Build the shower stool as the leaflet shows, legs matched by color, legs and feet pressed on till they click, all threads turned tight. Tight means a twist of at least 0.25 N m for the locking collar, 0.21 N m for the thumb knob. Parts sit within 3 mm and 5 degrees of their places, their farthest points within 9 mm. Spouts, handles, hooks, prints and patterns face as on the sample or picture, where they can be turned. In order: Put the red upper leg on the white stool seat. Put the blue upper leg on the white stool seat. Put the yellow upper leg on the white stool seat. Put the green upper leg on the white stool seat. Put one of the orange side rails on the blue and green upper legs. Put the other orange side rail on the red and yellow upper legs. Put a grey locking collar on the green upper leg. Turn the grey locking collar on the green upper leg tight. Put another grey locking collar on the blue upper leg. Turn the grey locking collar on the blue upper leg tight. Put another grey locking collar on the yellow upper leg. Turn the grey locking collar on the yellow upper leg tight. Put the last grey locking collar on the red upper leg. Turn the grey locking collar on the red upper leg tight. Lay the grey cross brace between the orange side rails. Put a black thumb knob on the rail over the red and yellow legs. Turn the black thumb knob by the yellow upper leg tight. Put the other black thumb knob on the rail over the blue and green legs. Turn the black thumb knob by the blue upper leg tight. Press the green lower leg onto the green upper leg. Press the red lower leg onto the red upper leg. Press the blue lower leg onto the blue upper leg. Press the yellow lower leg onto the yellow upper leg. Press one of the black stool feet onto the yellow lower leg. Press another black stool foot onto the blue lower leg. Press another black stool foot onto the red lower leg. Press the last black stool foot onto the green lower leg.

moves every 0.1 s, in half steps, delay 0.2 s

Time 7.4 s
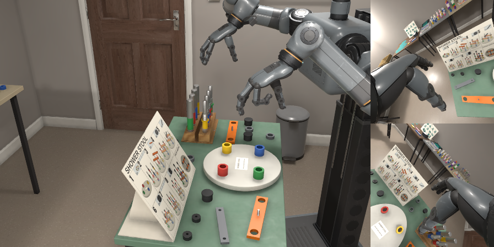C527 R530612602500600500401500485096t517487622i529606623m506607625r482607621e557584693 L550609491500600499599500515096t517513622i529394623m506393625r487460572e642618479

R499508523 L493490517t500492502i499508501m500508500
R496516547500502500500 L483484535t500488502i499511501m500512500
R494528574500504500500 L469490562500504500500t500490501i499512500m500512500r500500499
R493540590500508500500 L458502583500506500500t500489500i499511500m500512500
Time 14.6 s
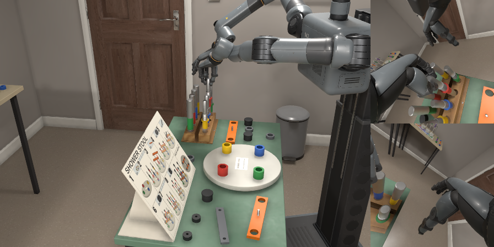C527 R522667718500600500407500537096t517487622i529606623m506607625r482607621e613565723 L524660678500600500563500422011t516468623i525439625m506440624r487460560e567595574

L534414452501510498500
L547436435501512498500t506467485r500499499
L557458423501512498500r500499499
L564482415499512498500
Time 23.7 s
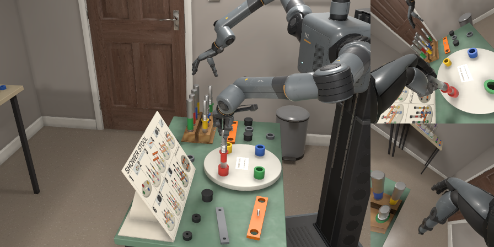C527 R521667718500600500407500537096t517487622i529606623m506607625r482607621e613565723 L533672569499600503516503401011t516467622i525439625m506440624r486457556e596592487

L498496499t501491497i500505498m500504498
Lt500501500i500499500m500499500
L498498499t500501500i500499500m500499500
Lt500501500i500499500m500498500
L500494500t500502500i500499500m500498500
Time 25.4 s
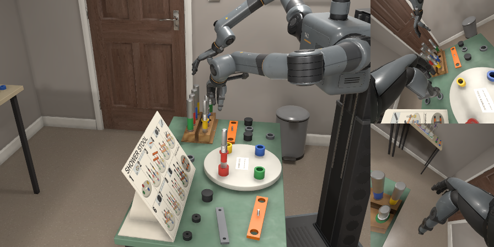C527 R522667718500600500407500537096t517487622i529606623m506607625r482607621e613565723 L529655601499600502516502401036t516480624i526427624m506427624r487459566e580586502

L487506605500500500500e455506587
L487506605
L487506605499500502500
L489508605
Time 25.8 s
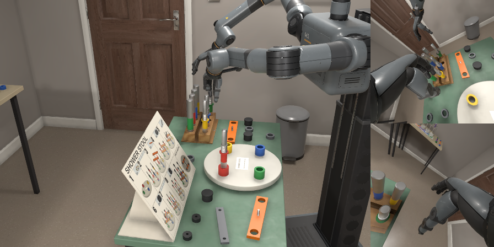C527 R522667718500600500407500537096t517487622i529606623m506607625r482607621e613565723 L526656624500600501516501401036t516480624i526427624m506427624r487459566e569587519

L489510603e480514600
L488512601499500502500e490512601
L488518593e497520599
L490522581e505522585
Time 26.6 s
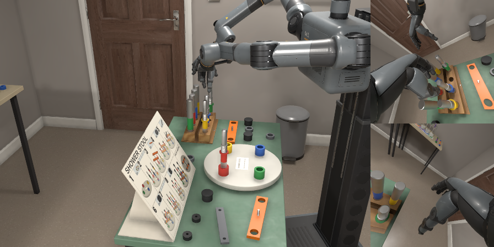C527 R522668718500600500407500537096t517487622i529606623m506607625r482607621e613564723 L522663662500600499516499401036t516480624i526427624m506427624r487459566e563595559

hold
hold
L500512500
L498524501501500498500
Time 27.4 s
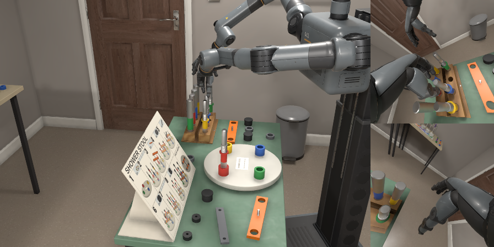C527 R522667718500600500407500537096t517487622i529606623m506607625r482607621e613565723 L521670663501600500516500401036t516480624i526427624m506427624r487459566e564600563

L500526500
L500520500
L501510498
L501504498
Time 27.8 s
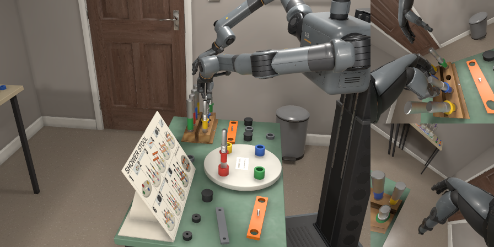C527 R522667718500600500407500537096t517487622i529606623m506607625r482607621e613565723 L521677663501600500516500401036t516480624i526427624m506427624r487459566e565604565

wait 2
Lt500497500i500502500m500502500
Lt500494500i500504500m500504500
Lm500504500
Lt500495500i500504500m500504500
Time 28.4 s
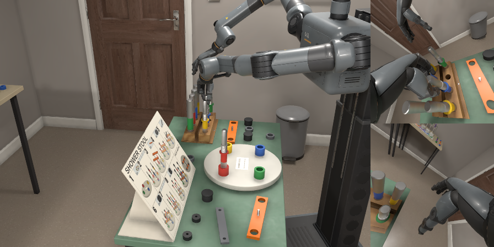C527 R522667718500600500407500537096t517487622i529606623m506607625r482607621e613565723 L521678663501600500516500401035t516479624i526427624m506428624r487459566e566605565

Lt500496500i500504500m500504500
Lt500496500i500504500m500504500
Lt500496500i500504500m500504500
Lt500496500i500504500m500504500
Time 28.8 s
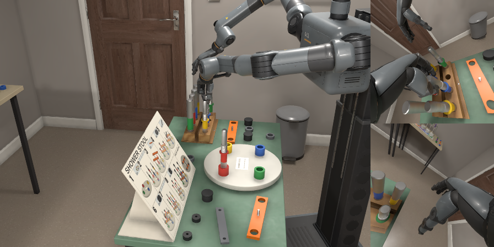C527 R522667718500600500407500537096t517487622i529606623m506607625r482607621e613565723 L521678663501600500516500401023t516472624i525432624m506433624r487459566e566605565

Lt500495500i500504500m500504500
Lt501500500i500504500m500499500
Lt501492497i500503499m500503498
Lt503475490i499510496m500511495r500500498
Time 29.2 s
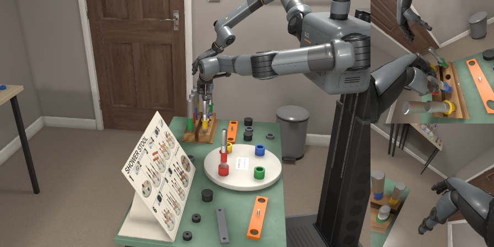C527 R522667718500600500407500537096t517487622i529606623m506607625r482607621e613565723 L521678663500600500516500401015t516469624i525436625m506437625r487459566e566605565

Lt504467486i499514495m500515494r500500497
Lt504470487i499515495m500514494
L500494500m500515494r500500497
L500474500t504471486i499516494m500515493r500500497
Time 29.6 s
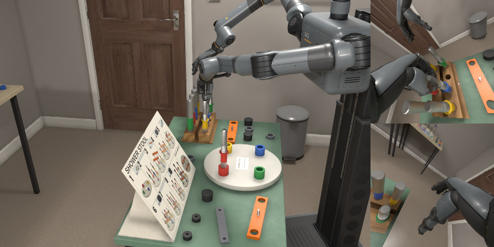C527 R522667718500600500407500537096t517487622i529606623m506607625r482607621e613565723 L521678663501600500516500401012t516466623i525437624m506438624r487459565e566605565

L500450500t504470486m500516493e492464491
L502424499t505469485i499517493m500516492r500500497
L506404495498502499500t505467484i499518493m500517492
L519402479498510499500t506464481i498520492m500519490r500499497
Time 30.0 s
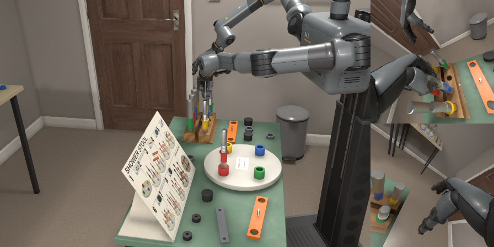C527 R522667718500600500407500537096t517487622i529606623m506607625r482607621e613565723 L521673664500600500516500401011t516465623i525437624m506438624r487459561e565601564

L537412461500520500500t506462479i498521491m500520489
L551432442501530498500e495468427
L561452431501536498500t507463480m500520490r500499499e499478420
L567470424501538498500
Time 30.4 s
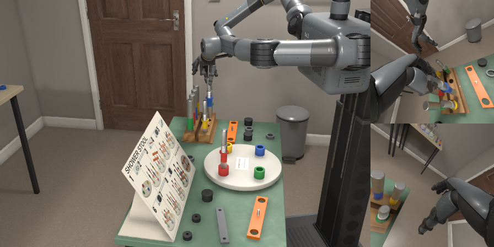C527 R522667718500600500407500537096t517487622i529606623m506607625r482607621e613565723 L525653659500600500509500400011t516465623i525438624m506438624r487459558e563591555

L569480423501538498500t507464481i498520492r500499499
L569488423501538498500
L570494421499538498500t506465482m500519490e515504431
L570498421499538498500
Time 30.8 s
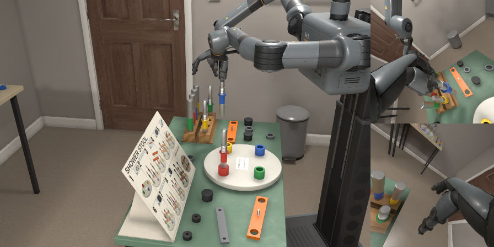C527 R522667718500600500407500537096t517487622i529606623m506607625r482607621e613565723 L539645644499600501482501402011t516465623i525437624m506438624r486457557e563589537

L572498422499540498500
L572502422501540496500
L570508421501538496500t506466483i498519492e527514439
L569518423499538498500e527512446
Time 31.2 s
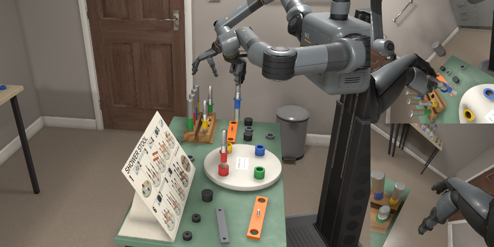C527 R522667718500600500407500537096t517487622i529606623m506607625r482607621e613565723 L554643627499600501455501411011t516465623i525437624m506438624r486457556e568590522

L566528426499538498500e527514454
L557546438499532498500e524520463
L544560451501526498500e521528473
L526558470501516498500e513528485
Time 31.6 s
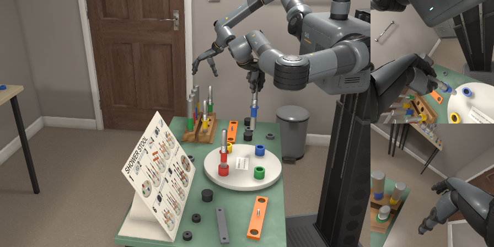C527 R522667718500600500407500537096t517487622i529606623m506607625r482607621e613565723 L569647610500600502431501427011t516465623i525437624m506438624r486457556e574593510

L512548487e505522497
L505528497498502499500e499514502
Le497500503
hold
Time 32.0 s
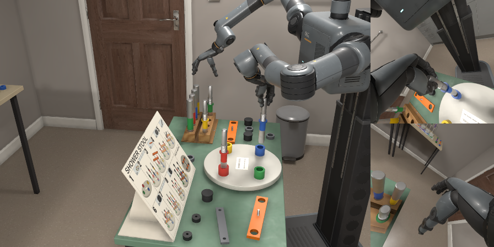C527 R522667718500600500407500537096t517487622i529606623m506607625r482607621e613564723 L575659603501600502423502436011t516465623i525437624m506438624r486457556e577598506

hold
hold
L498504501
L497508503
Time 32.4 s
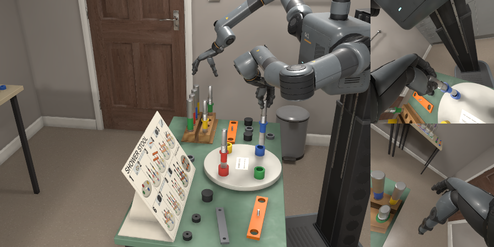C527 R522667718500600500407500537096t517487622i529606623m506607625r482607621e613565723 L576660603501600501423501437011t516465623i525437624m506438624r486457556e577598506

L498510506
L498510506
L497510503
L498510501
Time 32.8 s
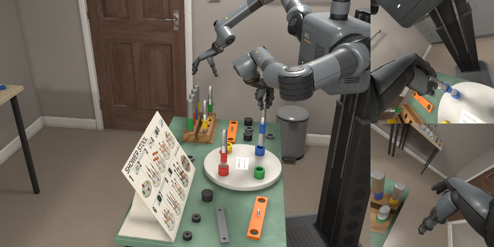C527 R522667718500600500407500537096t517487622i529606623m506607625r482607621e613565723 L575661604501600501423502437011t516465623i525437624m506438624r486457556e576599507

L500510500
L502510501
L500510500
L500510500502500501500
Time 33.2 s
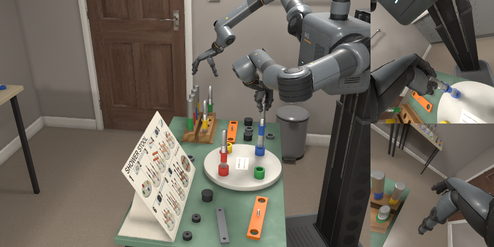C527 R522667718500600500407500537096t517487622i529606623m506607625r482607621e613565723 L575664604501600501423502437011t516465623i525437624m506438624r486457556e576601507

L499510498
L499510496
L501510496502500499500
L501510498
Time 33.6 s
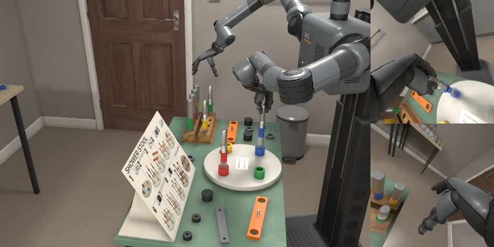C527 R522667718500600500407500537096t517487622i529606623m506607625r482607621e613565723 L574666604501600502423502437011t516465623i525437624m506438624r486457556e576602507

L499510498
L499510498
L501512498
L500512500
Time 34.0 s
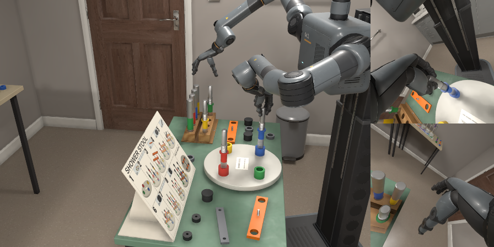C527 R522667718500600500407500537096t517487622i529606623m506607625r482607621e613565723 L574669604502600503423503437011t516465623i525437624m506438624r486457556e577604507

L500510500
L500510500
L500510500
L500508500
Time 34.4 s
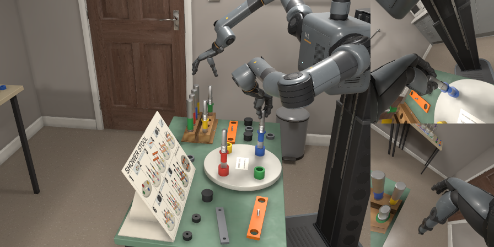C527 R522667718500600500407500537096t517487622i529606623m506607625r482607621e613565723 L574671604502600503423503437011t516465623i525437624m506438624r486457556e577605507

Lt507467484
L501504498
hold
hold
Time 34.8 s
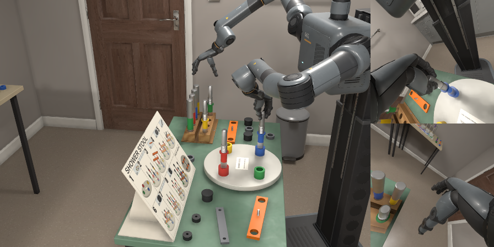C527 R522667718500600500407500537096t517487622i529606623m506607625r482607621e613565723 L574672604502600503423503437011t517465623i525437624m506438624r486457556e577606507

L500506500
L500510500
L501516498
L501520498500500500500t506466483i498520492m500519490
L501524498t505463480i498519492m500518491
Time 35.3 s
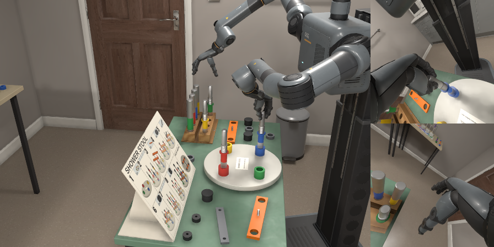C527 R522667718500600500407500537096t517487622i529606623m506607625r482607621e613565723 L574672604501600503423503437011t517465623i525438624m506438624r486457556e577606507

L501524498
L501526498t506462479i498520492m500519491
Lt506461478m500520490
hold
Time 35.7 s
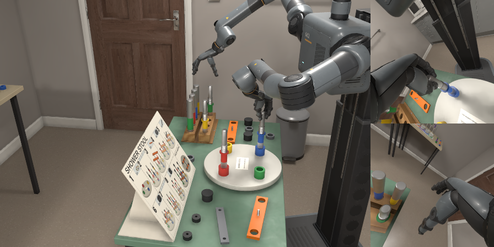C527 R522667718500600500407500537096t517487622i529606623m506607625r482607621e613565723 L574673604501600504423503437010t517465622i525437624m506438624r486457556e577606507

hold
L498504499
L499506498
L501502498
L501494498
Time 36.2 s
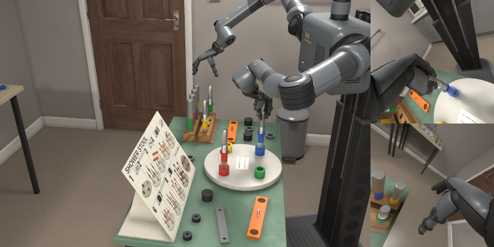C527 R522667718500600500407500537096t517487622i529606623m506607625r482607621e613565723 L574673604501600504423503437011t517464622i525437624m506437624r486457556e577606507

L502492501
Lt506462479m500520490
hold
Lt506463480i498520492
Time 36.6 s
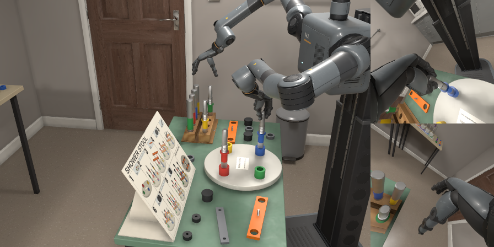C527 R521667718500600500407500537096t517487622i529606623m506607625r482607621e613565723 L574672604502600503423503437011t517464622i525437624m506437624r486457556e577606507

Lt504471486i499515494m500515493
L502496501t501490497i500505499m500505498
Lt500501500i500499500m500499500
L500498500t500501500i500499500m500499500
Lt500501500i500498500m500498500
Lt500501500i500498500m500498500
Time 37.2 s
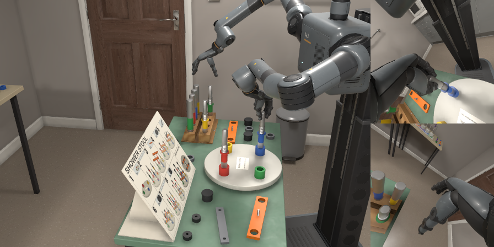C527 R522667718500600500407500537096t517487622i529606623m506607625r482607621e613565723 L574672604501600503423503437015t517467623i525435625m506436625r486457556e577606507

L500494500t500506500i501495500m500494500r500501502
L500476500t500513500i501491500m500490500r500501505
L500454500t500511500i501493500m500493500r500502506
L492434506t500506500i500498500m500498500r500502506
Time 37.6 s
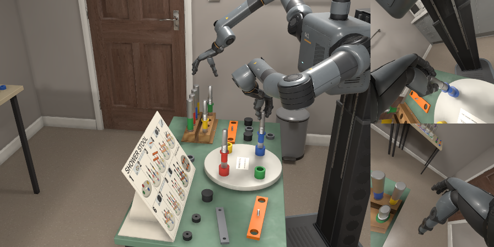C527 R522667718500600500407500537096t517487622i529606623m506607625r482607621e613565723 L574671604501600503423503437023t517471623i526431625m506431625r487458558e577606507

L480426517500496500500r500501505e488468511
L455446537500490500500i500501500e476472530
L433474557498484499500r500500502
L421492568498478499500
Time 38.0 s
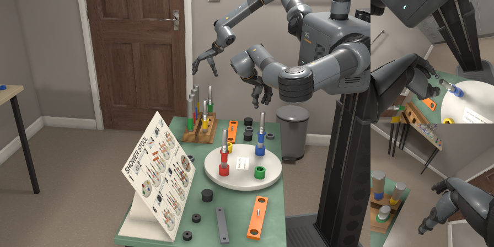C527 R522667718500600500407500537096t517487622i529606623m506607625r482607621e613565723 L571657606501600503424503435036t517480623i526427625m506427625r487460565e576600507

L419500567499476502500r500500501
L417504567499476502500
L419506565499476502500e477502568
L419508565499474502500e478496573
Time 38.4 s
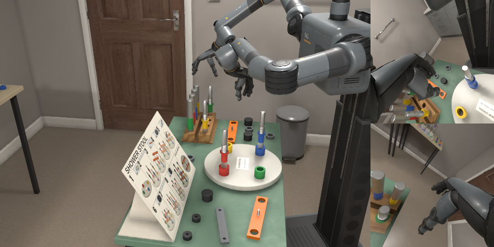C527 R521667718500600500407500537096t517487622i529606623m506607625r482607621e613565723 L554655620501600502435502424036t517480623i526427625m506427625r487460567e569599520

L419512567499474502500e484500574
L419514567499474502500e489506578
L419514565499476504500e493504584
L428520558499480504500e497506585
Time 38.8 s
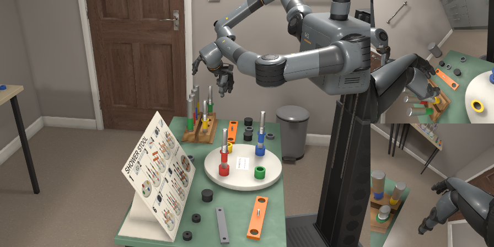C527 R522667718500600500407500537096t517487622i529606623m506607625r482607621e613565723 L537657635501600501450502413036t517480623i526427625m506427625r487460567e564600536

L439522550499484502500
L456528535499490502500
L473528521499494502500
L487520509
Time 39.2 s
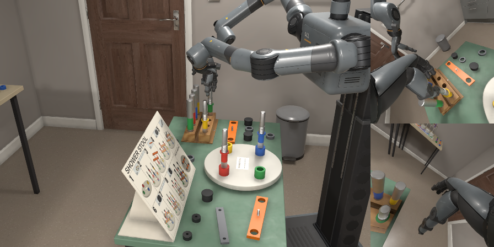C527 R522667718500600500407500537096t517487622i529606623m506607625r482607621e613565723 L522661647501600500463501407036t517480623i526427625m506427625r487460567e563601555

hold
L499500498501500502500
L501500498
hold
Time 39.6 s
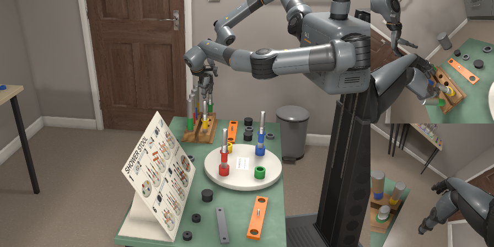C527 R522667718500600500407500537096t517487622i529606623m506607625r482607621e613565723 L520664649501600500464500407036t517480623i526427625m506427625r487460567e565603561

L500502500
L494510500
L487522500498500501500
L491532501
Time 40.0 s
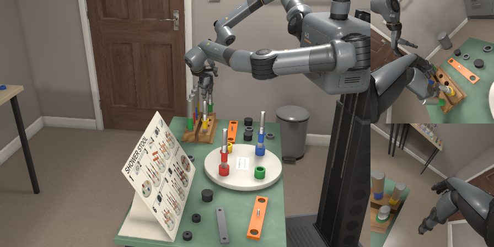C527 R522667718500600500407500537096t517487622i529606623m506607625r482607621e613565723 L519665649500600500464500407036t517480623i526427625m506427625r487460567e565603561

L498538501500500500500
L500538500e505508512
L499534498e502500515
L498526499e504502514
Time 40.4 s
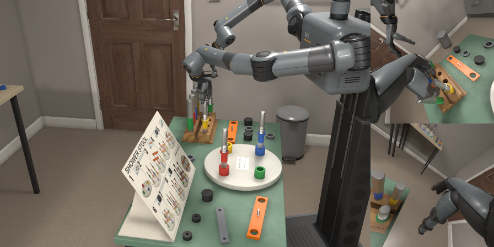C527 R522667718500600500407500537096t517487622i529606623m506607625r482607621e613565723 L518672649500600500464500407036t517480623i526427625m506427625r487460567e566606565

L500520500
L502512499
hold
hold
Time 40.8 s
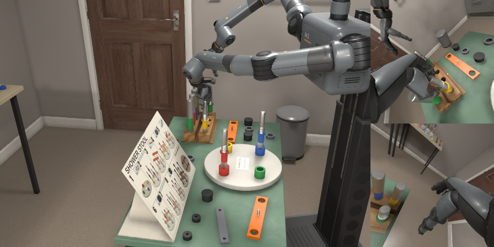C527 R522667718500600500407500537096t517487622i529606623m506607625r482607621e613565723 L518678649500600500464500407036t517480623i526427625m506427625r487460567e567607568

L500498500
Lt500498500i500503500m500503500
Lt500496500i500505500m500505500
Lt500496500i500505500m500505500
L500500500t500496500i500505500m500505500
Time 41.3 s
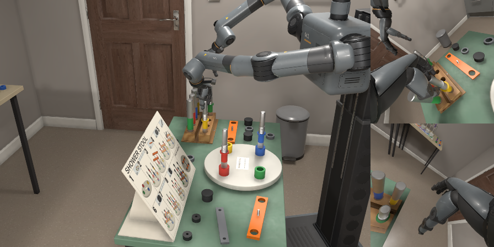C527 R522667718500600500407500537096t517487622i529606623m506607625r482607621e613565723 L518678649500600500464500407035t517479623i526428625m506428625r487460567e567607568

Lt500497500i500505500m500505500
Lt500497500i500505500m500505500
Lt500497500i500505500m500505500
Lt500497500i500505500m500505500
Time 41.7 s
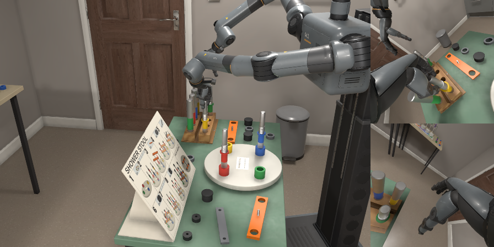C527 R522667718500600500407500537096t517487622i529606623m506607625r482607621e613565723 L518678649500600500464500407023t517474623i525434625m506435625r487460567e567607568

Lt500496500i499505500m500505500
Lt500495499i500503499m500503499
Lt502482495i499509497m500507496r500500497
Lt504471489i499514494m500512493
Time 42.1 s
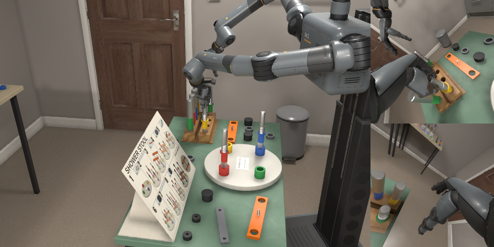C527 R522667718500600500407500537096t517487622i529606623m506607625r482607621e613565723 L518678649500600500464500407016t517472624i525439625m506441625r487460567e567607568

L500496500t504469487i499516493m500513493r500500497
L500476500t504469487i499518493m500515493r500500497
L500452500t504470488m500514493r500500497
L503428497t504471488r500500497
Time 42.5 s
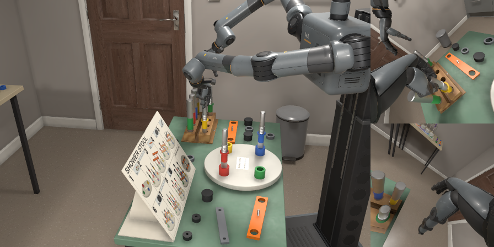C527 R522667718500600500407500537096t517487622i529606623m506607625r482607621e613565723 L518678649500600500464500407011t517469623i525440625m506442624r487460564e567607568

L505414491t503472489i499517494r500500497e487452460
L519424464500496500500m500513494e482452421
L537446434502490499500t504470488i499518493m500514493r500499498e487458379
L550468413502488499500t504469487i498519492m500515492r500499498
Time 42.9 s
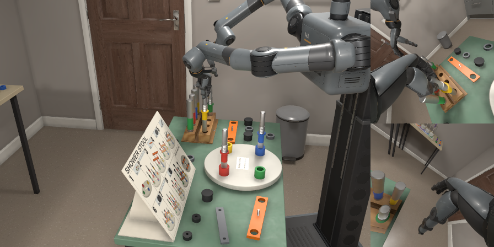C527 R522667718500600500407500537096t517487622i529606623m506607625r482607621e613565723 L518664648499600500464500407011t517469623i525440625m506442624r487460560e564600562

L554482406502488499500
L556494404503488497500t504471488i499518493m500514493r500499499
L553496409503488497500e534482389
L548504418502490499500t504472489i499517493r500499499e537484405
